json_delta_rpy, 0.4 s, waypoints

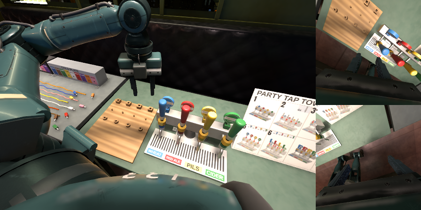R 309 -368 384, 0 0 -100, 0 -100 0, 110. L 352 253 320, 1 0 -100, 56 -83 1, 45. Base. Head 32 45. Camera 98 43 584, 60 37 -71, 52 -85 0

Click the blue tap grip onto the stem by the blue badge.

{"right": {"position": {"x": 0.0, "y": 0.0, "z": -0.3}}, "left": {"position": {"x": -29.8, "y": 30.7, "z": 1.2}, "rotation": {"roll": 0.2, "pitch": 0.3, "yaw": 0.0}}, "base": {"forward": -0.1, "left": -0.2, "turn_left": 0.0}, "head": {"pan": -0.1, "tilt": 0.0}}
